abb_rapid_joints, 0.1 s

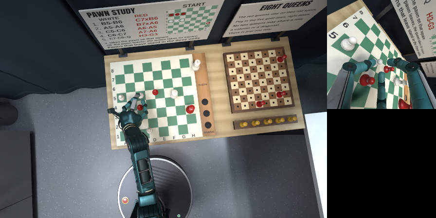R joints -26 3 99 21 -59 62, 543 208 55, 86 3 -51, 29 -86 43, 32, tips 0 -24 152, 21 12 153, -21 12 152. Torso joints 701. Base. Camera 419 56 1015, 12 3 -99, 26 -96 0
MoveAbsJ [-26.1,3.1,99.3,21.1,-58.5,61.5], vmax, fine, tool0;
g_MoveTo 31.9;
Set_thumb [0.0,-24.2,152.5];
Set_index [21.1,12.2,152.7];
Set_middle [-20.8,12.0,152.0];
Set_torso [700.7];
Set_base [0.0,0.0,0.0];

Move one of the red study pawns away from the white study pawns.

MoveAbsJ [-27.8,-2.9,106.8,19.6,-56.9,62.0], vmax, fine, tool0;
g_MoveTo 31.7;
Set_thumb [0.0,-24.3,152.5];
Set_index [21.0,12.3,152.2];
Set_middle [-20.6,12.1,152.0];
